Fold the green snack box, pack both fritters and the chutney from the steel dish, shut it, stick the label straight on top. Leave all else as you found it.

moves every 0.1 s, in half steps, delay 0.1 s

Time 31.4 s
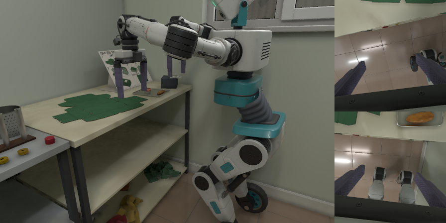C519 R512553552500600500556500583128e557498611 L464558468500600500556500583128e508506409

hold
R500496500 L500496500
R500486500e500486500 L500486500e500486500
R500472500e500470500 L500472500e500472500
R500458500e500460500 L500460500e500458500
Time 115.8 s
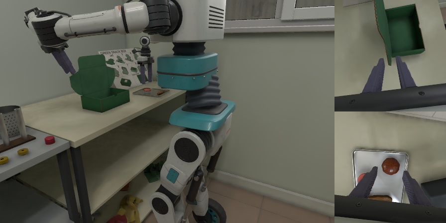C519 R464577614500600500550500587065e537495607 L383542513521588542587503450030e412496425

R498522501
R497542502
R496546501 L500500500
R497540499
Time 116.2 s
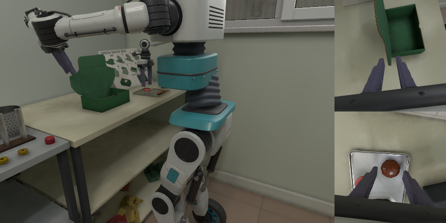C519 R463583615500600500550500587065e536497607 L383542513521588542587503450030e412496425

R498532501e489506498
R501526502
R498514501
hold
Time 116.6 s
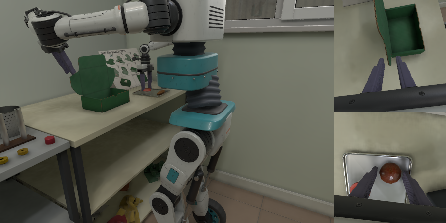C519 R463590615500600500550500587065e534499606 L383542513521588542587503450030e412496425

hold
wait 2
R500498500500500500497
R500498500500500500496
R500500500
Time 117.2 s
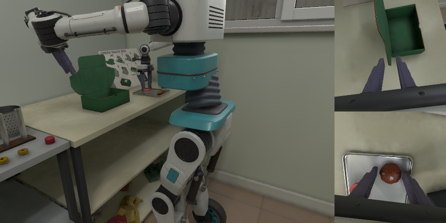C519 R463590615500600500550500587065e534499606 L383542513521588542587503450030e412496425

hold
R500500500500500500497
hold
R500500500500500500497
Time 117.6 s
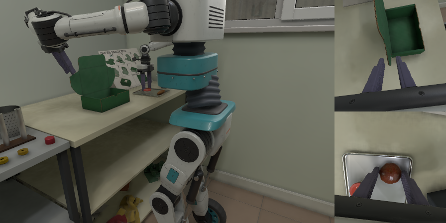C519 R463590615500600500550500587058e534499606 L383542513521588542587503450030e412496425

hold
R500496500
R501466497500500500497
R497436492
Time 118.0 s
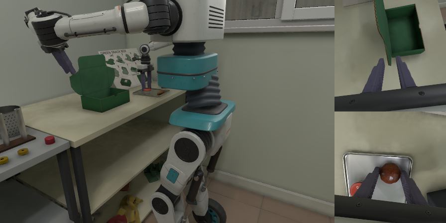C519 R463590615500600500550500587055e534499606 L383542513521588542587503450030e412496425

R485432471
R469444446
R455464426499500498497
R451478417499500498496e446494488
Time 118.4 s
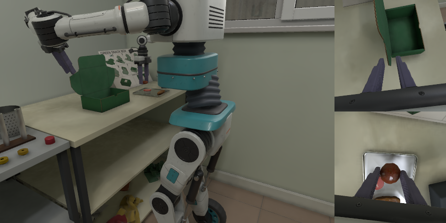C519 R458575606500600500550500587051e534495607 L383542513521588542587503450030e412496425

R449484414e444494485
R447484415e442492481
R447484415
R449484414500500500497
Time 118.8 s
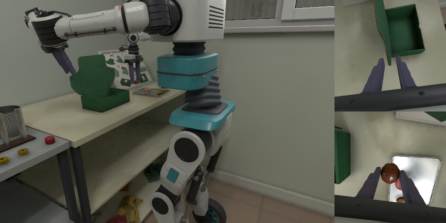C519 R447571587500600500550500587049e521493603 L383542513521588542587503450030e412496425

R449486414500500500496
R447486418
R444488420
R441492419e429494449
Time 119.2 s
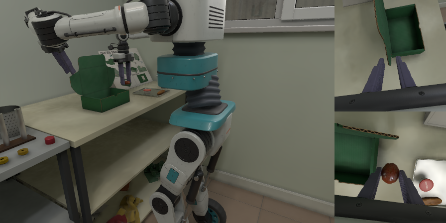C519 R435568568501600500550500587045e507493596 L383542513521588542587503450030e412496425

R438496422
R434496424
R434498424
R436502427
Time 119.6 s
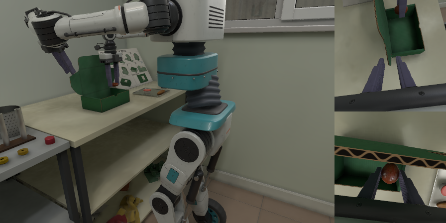C519 R421567550501600500550500587045e491493583 L383542513521588542587503450030e412496425

R451512441
R466520460
R483514482
R495504496
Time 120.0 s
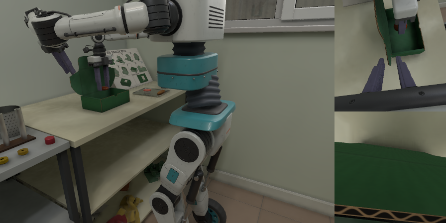C519 R412570539501600500550500587045e481495568 L383542513521588542587503450030e412496425

hold
hold
R500536500e501512497
R499570498e499530488
